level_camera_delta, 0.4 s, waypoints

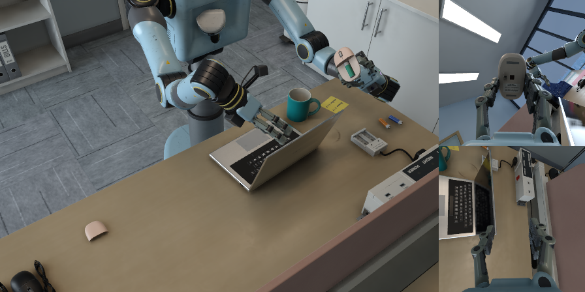R 120 725 784, 67 74 4, 51 -42 -75, 67. L 342 689 1003, -68 -63 -38, -69 72 5, 49. Camera 1022, -2 70 71, 100 2 0

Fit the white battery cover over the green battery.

R399556445515545513500 L500500500500500500495
